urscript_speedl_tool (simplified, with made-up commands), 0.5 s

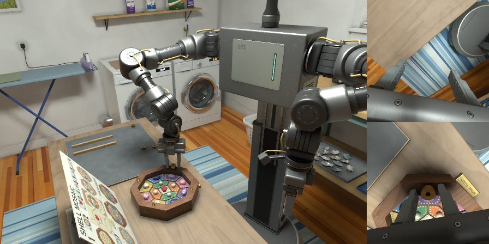R -76 687 941, 0 100 0, 100 0 -7, 38. L 271 549 565, -3 100 1, 42 0 91, 80. Base. Camera 763, -2 46 89, 100 5 0

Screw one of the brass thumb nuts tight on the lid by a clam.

right: speedl(in_tool([0.000, -0.001, 0.000, 0.00, 0.00, -2.03]), a=5)
right: rq_move(167)
left: speedl(in_tool([0.000, 0.000, 0.000, 0.00, 0.00, 0.00]), a=5)
left: rq_move(69)
set_base([0.000, 0.000, 0.000])
